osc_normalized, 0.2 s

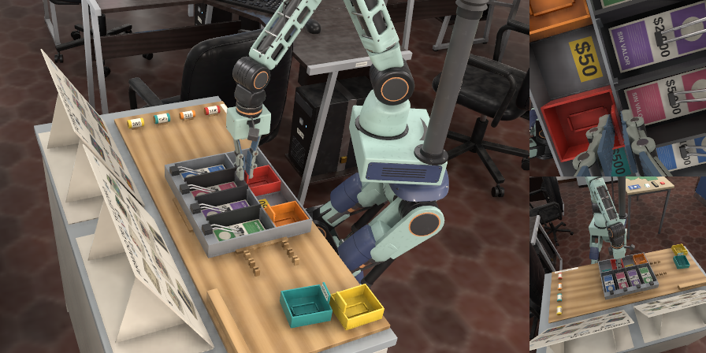R 410 189 79, 0 0 -100, 92 40 0, 12. Base. Camera 453 1570 1103, -6 -80 -60, -100 2 7

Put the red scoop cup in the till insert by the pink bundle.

[0.001, 0.000, 0.004, 0.000, 0.000, 0.000, 0.77, 0.000, 0.000, 0.000]
